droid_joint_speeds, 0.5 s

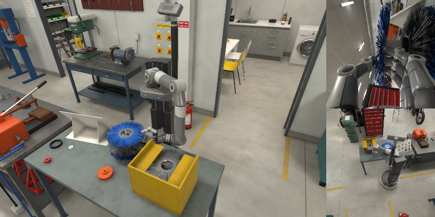R joints -54 77 -11 90 -95 119 -57, 499 98 190, 26 -96 13, 4 -13 -99, 16, tips 0 -21 176, 30 19 177, 0 18 177, -30 19 176. Torso joints 964. Base. Camera 1520 724 1192, -76 -34 -55, -38 93 -4

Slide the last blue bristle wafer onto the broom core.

[0.00, 0.10, 0.01, -0.09, 0.02, 0.00, 0.01, 1.00, 0.000, 0.000, 0.000, 0.000, 0.000, 0.000, 0.000, 0.000, 0.000, 0.000, 0.000, 0.000, -0.002, 0.000, 0.000, 0.000]
